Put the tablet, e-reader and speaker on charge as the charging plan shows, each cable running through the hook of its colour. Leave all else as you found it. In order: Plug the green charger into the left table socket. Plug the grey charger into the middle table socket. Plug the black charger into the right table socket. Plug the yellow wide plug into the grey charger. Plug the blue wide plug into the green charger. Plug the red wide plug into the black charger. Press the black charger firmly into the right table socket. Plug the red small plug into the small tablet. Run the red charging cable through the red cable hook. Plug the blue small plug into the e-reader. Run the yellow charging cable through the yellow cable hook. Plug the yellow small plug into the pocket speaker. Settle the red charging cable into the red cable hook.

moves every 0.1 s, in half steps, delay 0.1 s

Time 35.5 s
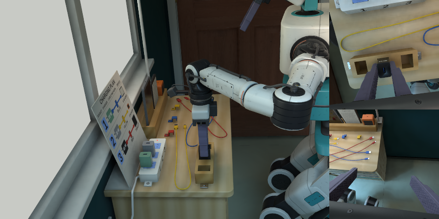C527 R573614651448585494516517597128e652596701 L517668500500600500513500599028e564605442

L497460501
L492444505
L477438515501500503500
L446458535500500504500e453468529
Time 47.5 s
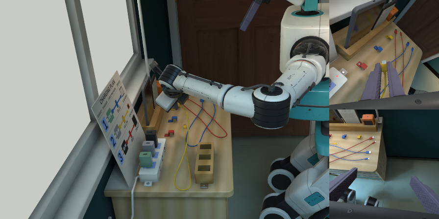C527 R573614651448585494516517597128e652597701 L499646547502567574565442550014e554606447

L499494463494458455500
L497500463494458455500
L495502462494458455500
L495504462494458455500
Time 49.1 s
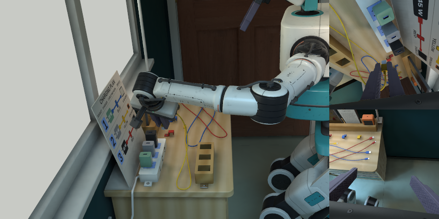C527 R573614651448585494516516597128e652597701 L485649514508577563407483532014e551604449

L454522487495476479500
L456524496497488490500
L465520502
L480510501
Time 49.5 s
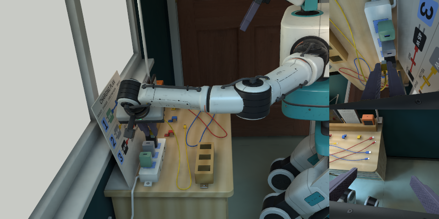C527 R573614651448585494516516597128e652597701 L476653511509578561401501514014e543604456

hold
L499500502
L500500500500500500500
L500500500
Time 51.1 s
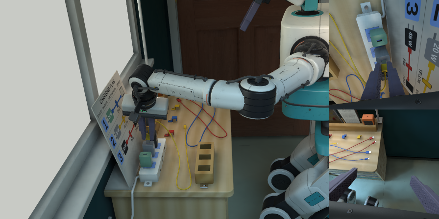C527 R573614651448585494516517597128e652597701 L473657512492591542402486513014e546602453

L508504497513500488500
L502506494521502478500e484500515
L496510494524502477500
L494510493520500480500
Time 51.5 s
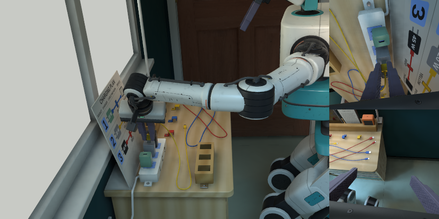C527 R573614651448585494516517597128e652596701 L474657511501585553401493512014e546603453

L493512495512500485500
L493512495505500491500
hold
hold
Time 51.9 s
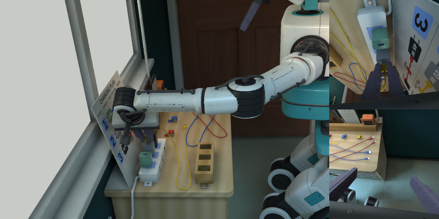C527 R574614651448585494516517597128e652596701 L473658511508579561401501512014e541604458

L499510497
L500516496
L500524494
L499530491
L499534491
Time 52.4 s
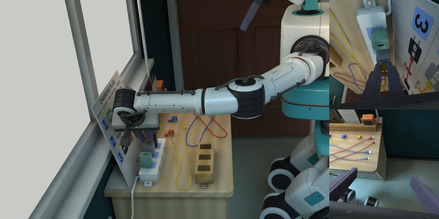C527 R574614651448585494516517597128e652596701 L472658511508578561401501512014e541605458

L501534492
hold
hold
L500514494493500497512
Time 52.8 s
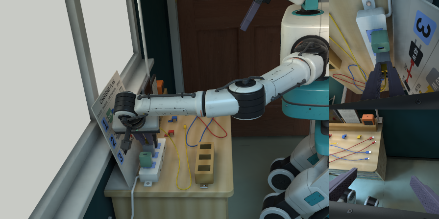C527 R574614651448585494516517597128e652596701 L472660511508578562401500512014e541605458

L500504494
L500502494
hold
hold
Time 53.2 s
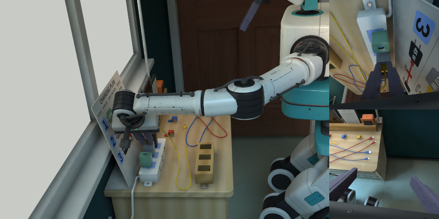C527 R573614651448585494516517597128e652596701 L472660511509579561401502512014e541605458

L500496496
L498482489
L502466477
L528452470
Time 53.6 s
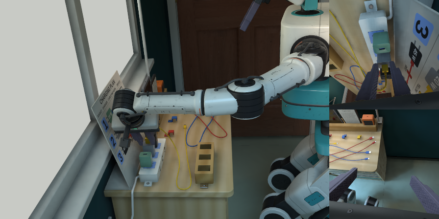C527 R573614651448585494516517597128e652596701 L472658509509580560401502512026e541604458

L556446472501502503500
L574456496502514511500
L579470528505526521500
L560484557508536529500
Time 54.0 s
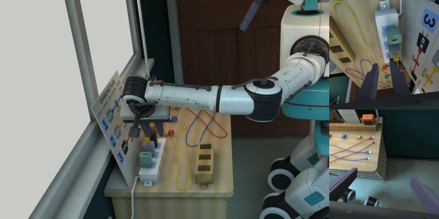C527 R574614651448585494516517597128e652596701 L483648504507580560401497516026e551603449

L537494576510544536500
L527500585509548538500
L526502585509548538500
L524502584510548540500
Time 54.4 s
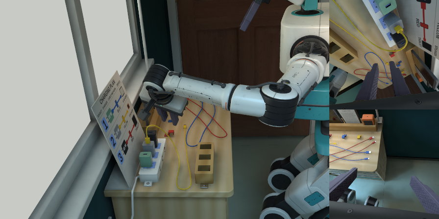C527 R573614651448585494516517597128e652596701 L493646519506578562415471544026e556604446

L524504584510548540500
Re501500498 L524508584508546540500e483494511
L521510585508544541500
L521510585510544542500
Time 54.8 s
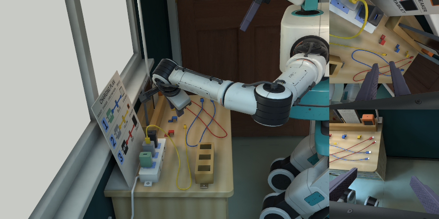C527 R573614651448585494516516597128e652596701 L499647538506575565449446567026e553604448

L522514583510544542500
L520516582509544544500
L519518584507542543500
L521518585507542543500
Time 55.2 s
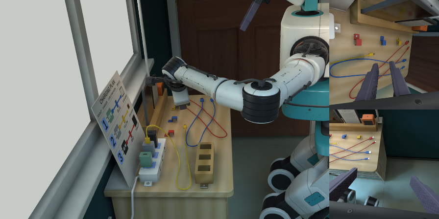C527 R573614651448585494516516597128e652596701 L503650557504572569495431573026e548605452

L521516585509542544500e462506537
L521516585509542544500e462504539
L524518584509542544500e462504543
L524520582506542545500
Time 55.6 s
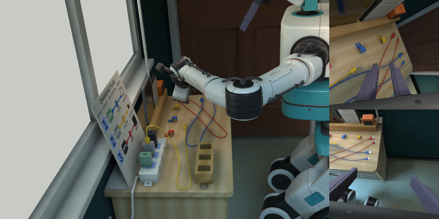C527 R573614651448585494516516597128e652596701 L508654576503569572541433562026e539606460

L524520582506540545500
L526518583508538546500
L529518582508538548500
L530520580508538548500
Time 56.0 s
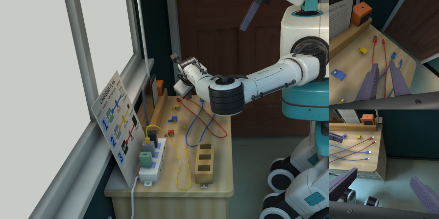C527 R573614651448585494516516597128e652596701 L514658595503566575578452540026e530608472

L530522580508538546500e471508566
Re500500500 L528522577506536545500
L525518569505532543500
L517514551503524531500
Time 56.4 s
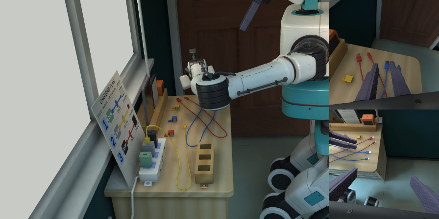C527 R573614651448585494516516597128e653596701 L521663613503563578598483511026e524611486

L511506532504516519500
L505504515503508510500
hold
hold
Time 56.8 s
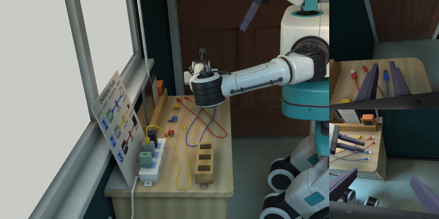C527 R573614651448585494516516597128e652596701 L524665621503561579600500497026e522612493

hold
L500520500
L500540500
L500548500
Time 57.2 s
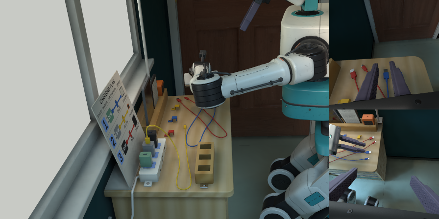C527 R574614651448585494516517597128e652596701 L524668621503562579600500497026e522613494

L500544500
L500538500e500512504
L500530500e500510504
L500518500
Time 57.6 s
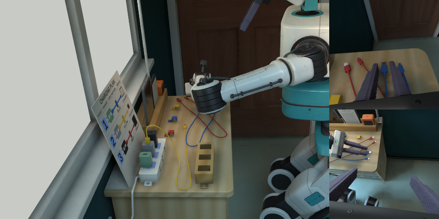C527 R573614651448585494516517597128e652596701 L524677621503561579600500497026e522618495

hold
L500502500500500500473
hold
hold
hold
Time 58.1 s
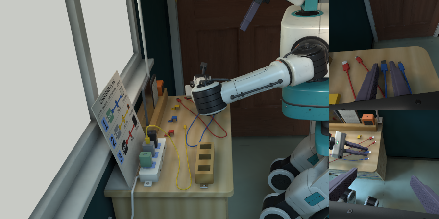C527 R573614651448585494516517597128e652596701 L524679621503561579600500497017e522619495

hold
hold
L500482496
L497460486498500499500
L491438473498494493500
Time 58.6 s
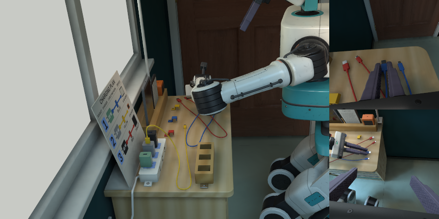C527 R573614651448585494516517597128e652597701 L524677621503561579600500497014e522619494

L486432458497488484500
L477446438496478471500
L469462424495468457500e525478435
L465472418494462453500e529480434
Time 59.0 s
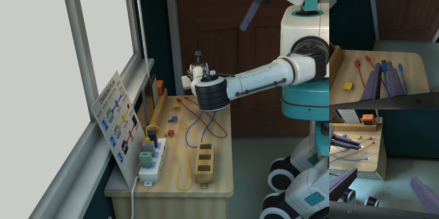C527 R573614651448585494516517597128e652597701 L521664611502563578599487507014e525612484

L465476416492462452500e532486437
L465480416493462450500e533488442
L465480416494460453500
L470480416492460452500
